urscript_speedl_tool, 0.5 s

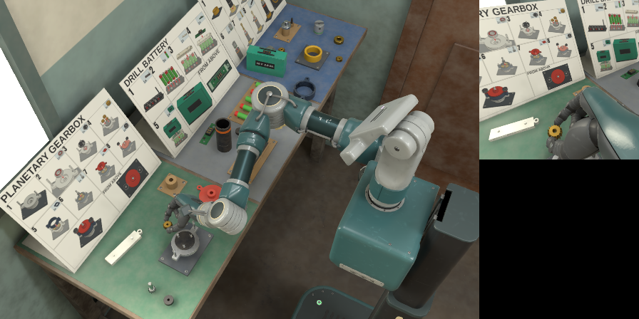R -207 1163 640, -62 76 -18, -29 0 96, 11, tips 15 27 124, 15 62 126, 7 45 65, -10 42 57, -22 42 52. Base. Camera 1265, -1 81 59, 100 2 0

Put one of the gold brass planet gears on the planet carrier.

speedl(in_tool([-0.053, -0.093, -0.015, -0.13, -0.01, 0.16]), a=5)
rq_move(255)
set_thumb([0.000, 0.000, 0.000])
set_index([0.000, 0.000, 0.000])
set_middle([0.000, 0.000, 0.000])
set_ring([-0.001, 0.001, -0.002])
set_little([0.000, 0.000, 0.000])
set_base([0.000, 0.000, 0.000])
